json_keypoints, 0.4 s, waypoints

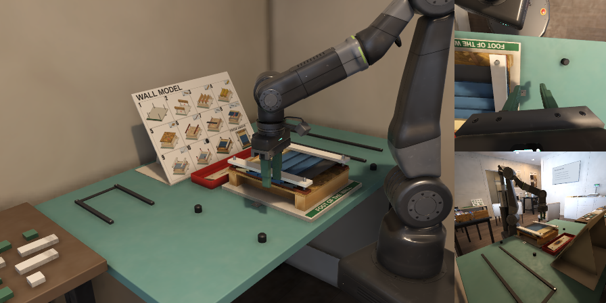R 308 216 95, 0 0 -100, -39 92 0, 40. Base. Camera -444 788 534, 80 -48 -36, -53 -85 -5
{"arm": {"points": [307.7, 216.4, 215.3, 319.9, 188.6, 95.4, 296.6, 243.6, 95.2]}, "base": [0.0, 0.0, 0.000]}

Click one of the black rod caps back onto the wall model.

{"arm": {"points": [235.2, 302.1, 152.5, 252.9, 278.0, 32.5, 217.4, 326.1, 32.5]}, "base": [0.0, 0.1, 0.000]}
